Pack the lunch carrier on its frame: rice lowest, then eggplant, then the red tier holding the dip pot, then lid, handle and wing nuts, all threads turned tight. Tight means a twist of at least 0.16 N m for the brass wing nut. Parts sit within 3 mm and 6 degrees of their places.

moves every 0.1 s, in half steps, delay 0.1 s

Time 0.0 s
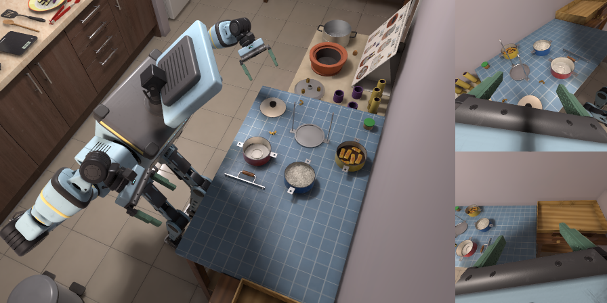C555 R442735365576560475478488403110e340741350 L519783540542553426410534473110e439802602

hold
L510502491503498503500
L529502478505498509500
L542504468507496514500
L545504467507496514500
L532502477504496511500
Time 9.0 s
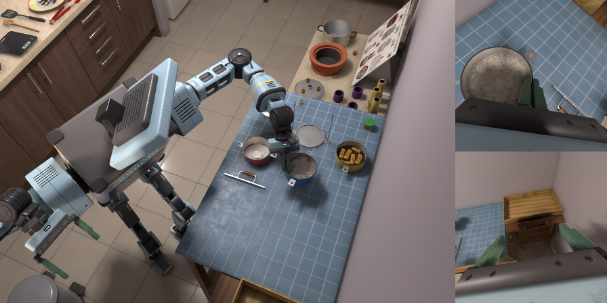C555 R390735331568560458456488411110e287741339 L534819441506581442401499489004e494769540

R497470503498500499500e488462517 L501468498500500496500e499470502
R497454503e486444522 L500450500e497452501
R497448503e484436526 L500442500499502497500e497442501
R497446501501500498500e486434527 L500442500e498438499
R499452502e485438524 L500450500499500497500e498434499
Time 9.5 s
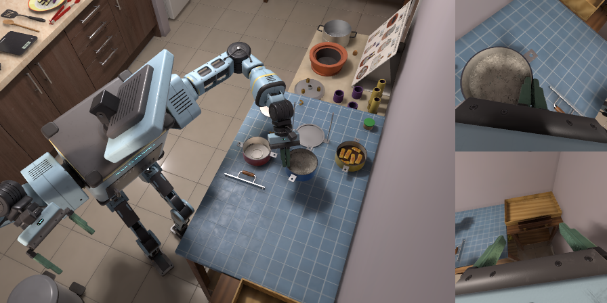C555 R389727331568559458456488411110e284729344 L534811441507581442401501489004e493759540

R500460500500500500500e488438523 L499460502e499424497
R502474496e489440521 L499472502e502416490
R504490495501500503500e490454518 L501490503502500501500e505424485
R504504495e496478509 L501504503
hold
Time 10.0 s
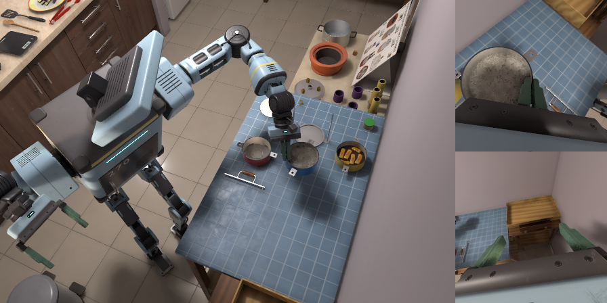C555 R389716331568560458456488411110e281713350 L534800440506581442401500489004e494738538

hold
L500494500
hold
L500484500
L500466500
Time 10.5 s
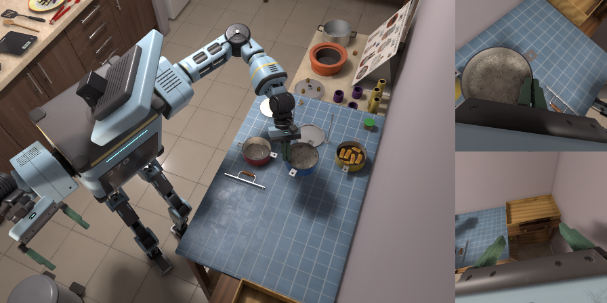C555 R390717331568560458456488411110e281713351 L534801441506581442401500489004e494737538

L500454500501500498500
L500452500
L501464498
L501482498
hold
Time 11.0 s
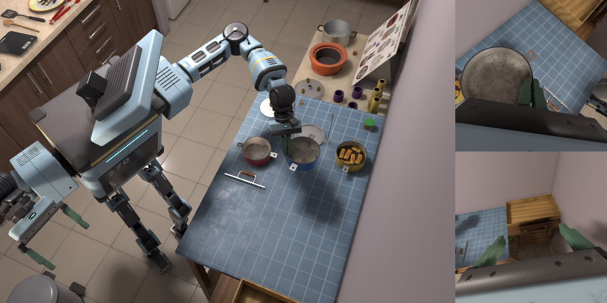C555 R390717331568560458456488411110e281713351 L534792441506581442401500489004e493736539

hold
hold
B495498500
B483494500
B469488500
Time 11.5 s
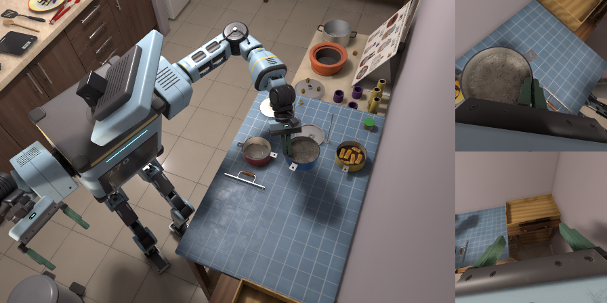C555 R389717331568560458456488411110e280713351 L534792441506582443401500489004e492736539

B461485500
B463486500
B473490500
B488495500
hold
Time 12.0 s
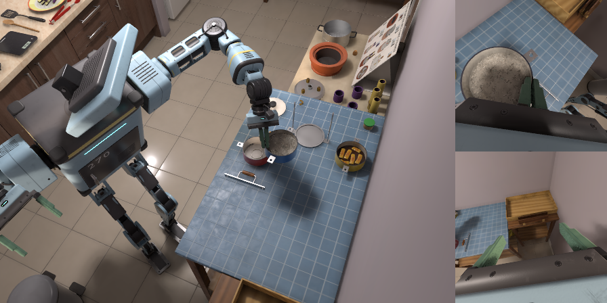C555 R370716339568560458456488411110e263713358 L514790449507581442401501489004e475736547

R509502495
hold
hold
hold
hold
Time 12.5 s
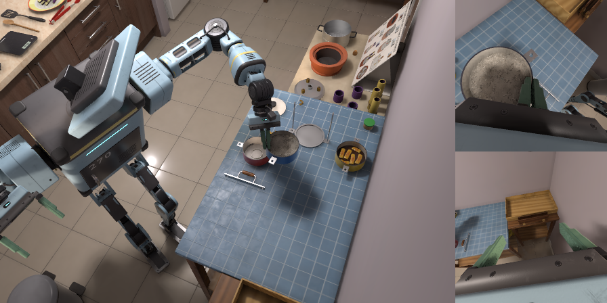C555 R371717339568560458456488411110e263713358 L516791449506581442401500489004e475736547

hold
hold
hold
R498502499 L499500502
R502514496502500501500e503508499 L500514500e501510498
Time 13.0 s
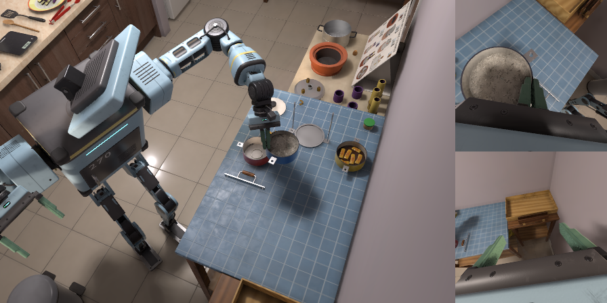C555 R371717338568560458456488411110e262713358 L516791449506581442401500489004e474736547

R504532495e505526498 L500532500502500501500e503530497
R503548497501500503500e506544496 L500546500e504550500
R500550500e505554493 L500550500e503566503
R498546504e502556495 L500544500e502570505
R497542503499500497500e500554496 L498538499e502572505
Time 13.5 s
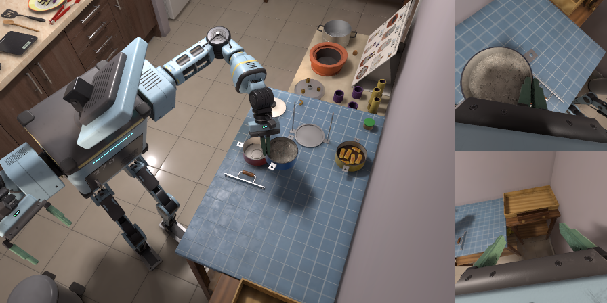C555 R372728338567562459456488411110e264722357 L516803449505582443401499489004e475746547

R497532503e501546498 L499528497e500568504
R497524501e502538501 L501520498499500497500e500570504
R497516503498500499500e502528505 L501512498497500497500e500568504
R497502503e499512506 L503500499e499534502
Le500504500
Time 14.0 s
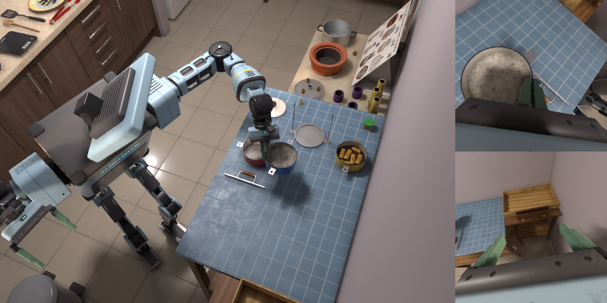C555 R371735338568560458456488411110e264734357 L516810449506581442401500489004e475765548

L500498500e501498498
Le501500498
Le501500498
Le501500498
Le501500498
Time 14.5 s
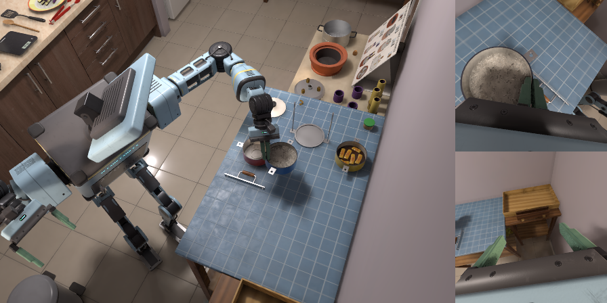C555 R371735338568560458456488411110e264734357 L516809449506581442401500489004e475766548

Le501500498
Le500500500
Le500500500
Le501500498
Le500500500
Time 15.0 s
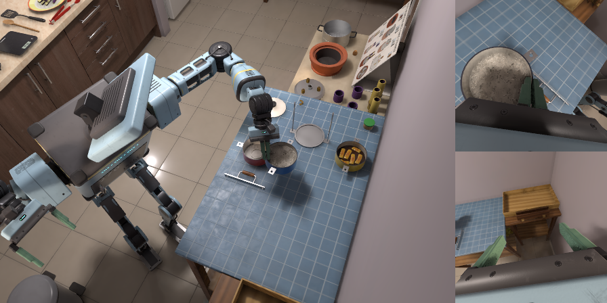C555 R371735338568560458456488411110e264734357 L516809449506581442401500489004e475766548

Le500500500
Le500500500
Le501500498
Le500498500
Le500500500
Le500500500
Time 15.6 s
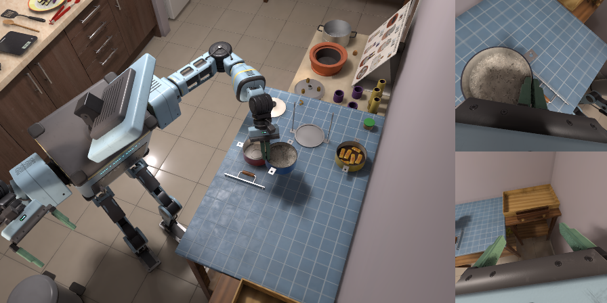C555 R371735338568560458456488411110e264734357 L516809449506581442401500489004e475765548

Le503502499 B502496500
Le501500498 B505488500
Le501500498 B507480500
Le501498498 B509475500
Le501498498 B511472500
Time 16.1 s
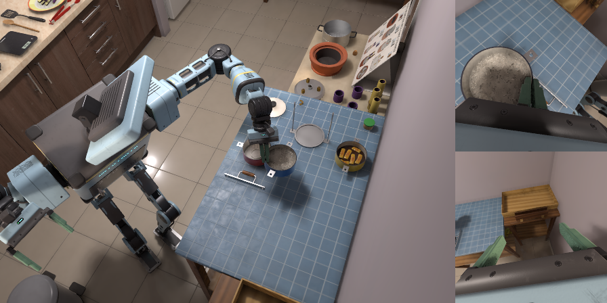C555 R370735334568560458456488411110e262734353 L514810445506581442401500489004e473766544

Le501500498 B511472500
Le501502498 B509476500
Le501500498 B506483500
Le500500500 B503492500
Le501500498
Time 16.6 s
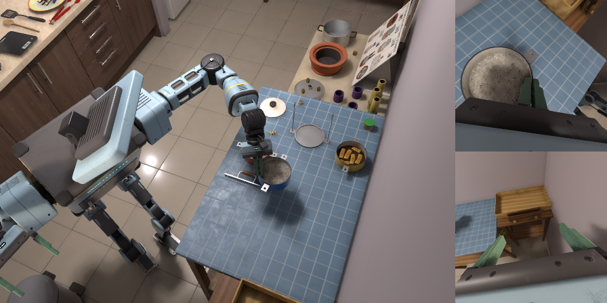C555 R363735320568560458456488411110e256734339 L508809430506582443401500489004e467765530

Le500500500
Le501500498
Le500500500
Le500500500
Le500500500
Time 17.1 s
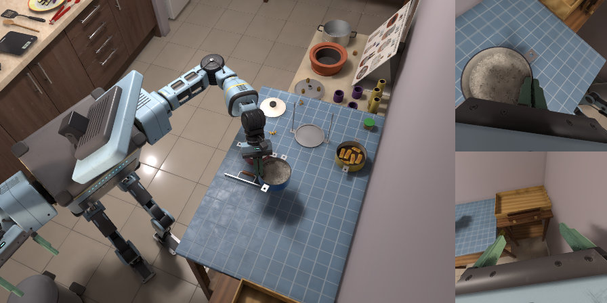C555 R364735320568560458456488411110e256734339 L508809431506581442401500489004e467766530

Le500500500
Le500500500
Le500500500
L500498500
hold
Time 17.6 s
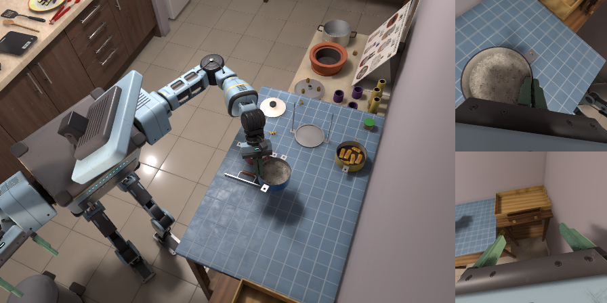C555 R363735320568560458456488411110e256734339 L508809431506581442401500489004e467766530

hold
hold
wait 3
B499504500
B496510500
L501498503 B494517500
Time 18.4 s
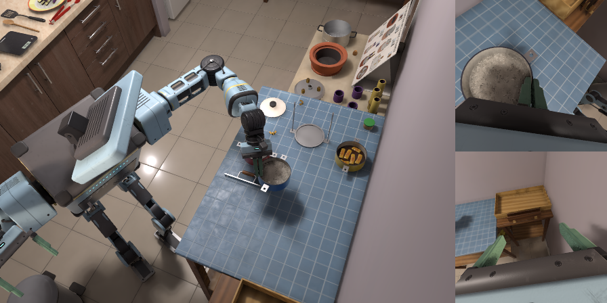C555 R363735320568560458456488411110e256734340 L508809431506581442401500489004e468767531

Le499492497 B492522500
B490527500
B489530500
B489533501
B488534501
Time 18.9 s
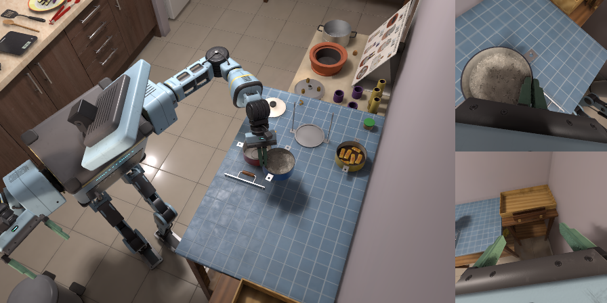C555 R369735333568560458456488411110e262734352 L513809443506581442401500489004e473766543

B488533500
B489531500
B490529500
B491525500
B493520500
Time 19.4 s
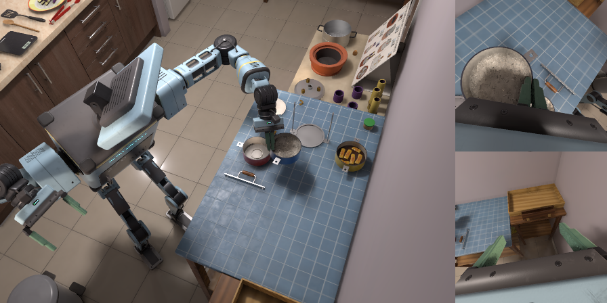C555 R377735350568560458456488411110e270734369 L522809461506581442401500489004e481766560

B495514500
B497507500
hold
hold
hold
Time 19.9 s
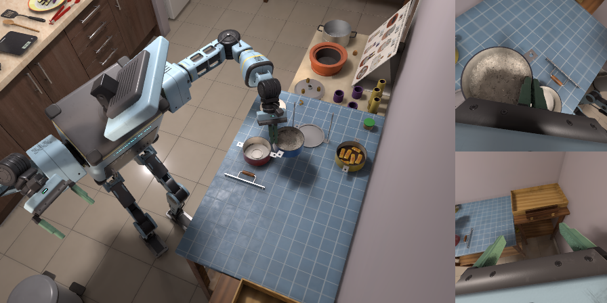C555 R380735357568560458456488411110e273734375 L525809468506581442401500489004e484766567

hold
hold
L501486503e499488497
L505472502e497470501
L510450502e497450497
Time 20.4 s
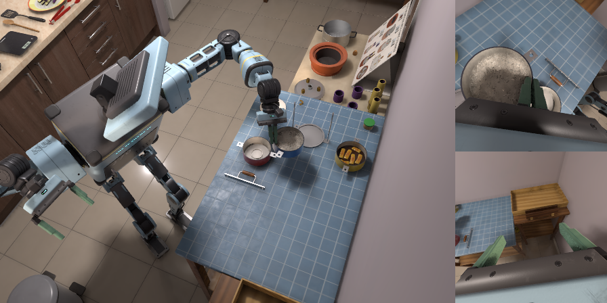C555 R380735357568560458456488411110e272733375 L524809468506581442401500489004e483765567

L512434503e500446491
L510414502
L506408501
L501408498
L495408496
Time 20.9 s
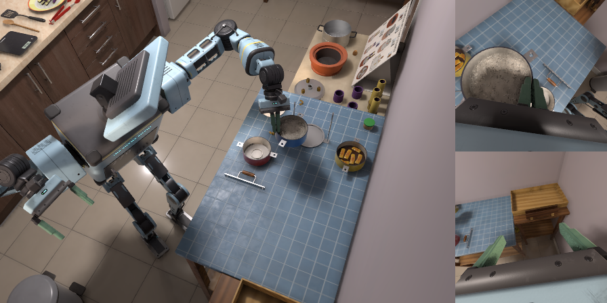C555 R380735357568560458456488411110e272734375 L527790468506581442401500489004e483751565

L493414497
L490424498
L492444499
L494466499
L497484501
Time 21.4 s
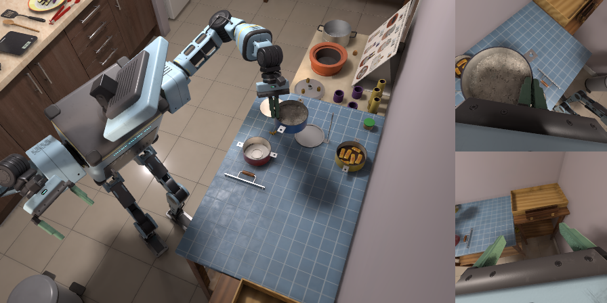C555 R380735357568560458456488411110e272734375 L524769468506581442401500489004e480739563

hold
hold
B501499501
B505496509
B512492525
L502498496 B520487541
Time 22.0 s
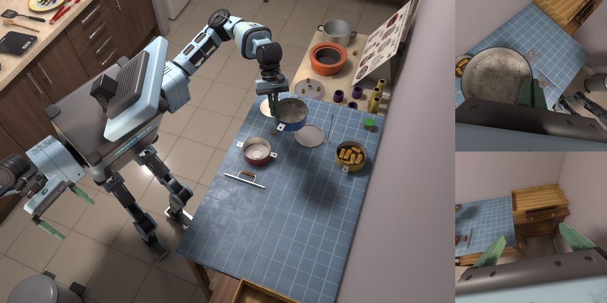C555 R381735356569560459457488411110e274734373 L524767469507581442401500488004e479738563

B527482554
B531480561
B532480564
B531481561
B526484552
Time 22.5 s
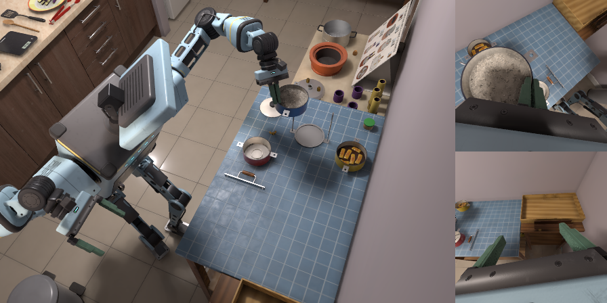C555 R411735345575560474476488404110e302734340 L528767484519581445405500468004e464738568

B519488540
B511493524
hold
hold
hold
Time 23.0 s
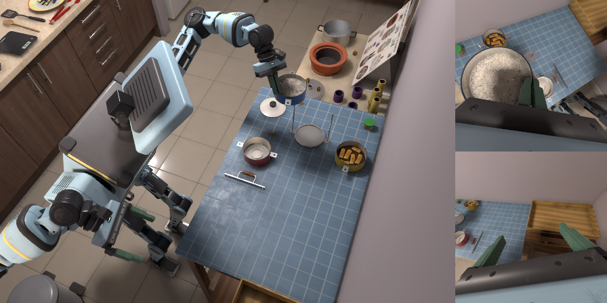C555 R431735342578560484489488401110e323733323 L529767495525581448410500456004e455738570

hold
hold
hold
hold
hold
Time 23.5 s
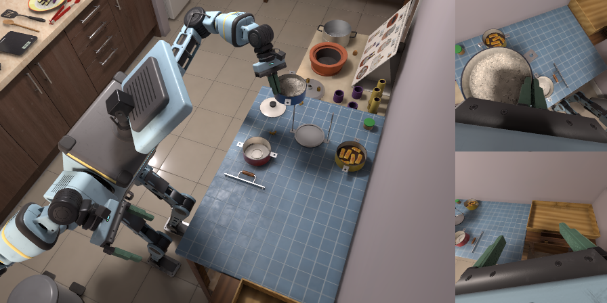C555 R430735342578560483488488401110e322734324 L528767495525581448410500456004e455738570

hold
hold
B500498496
B501494483
B502487466
B502480451
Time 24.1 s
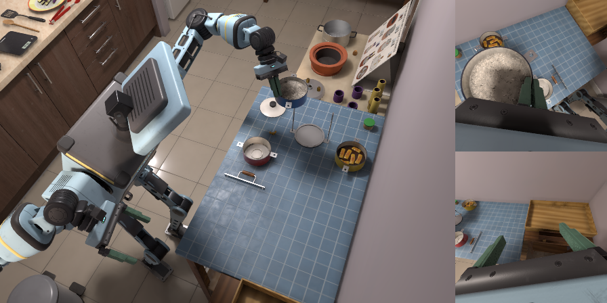C555 R426735339578560480485488402110e319734324 L530767488523581447409500460004e457738567

B502476442
B503474436
B503474437
B502477443
B502481453
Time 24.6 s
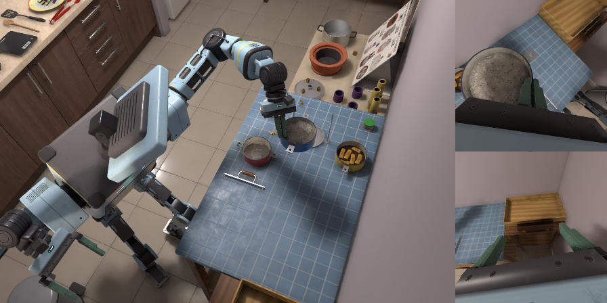C555 R397735319572560465465488407110e288734327 L529767443512582443402500479004e475738534

B502487468
B501495486
hold
hold
hold
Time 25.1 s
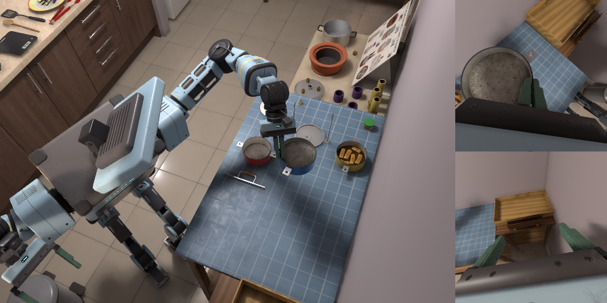C555 R382735312568560458456488411110e274734330 L526767422506581442401500489004e481738517

hold
hold
hold
hold
hold
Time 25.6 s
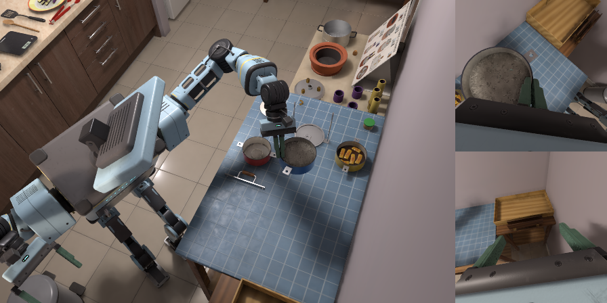C555 R382735312568560458456488411110e274734331 L526767423506581442401500489004e481738518

hold
hold
hold
B500501501
B496503510
B490508525
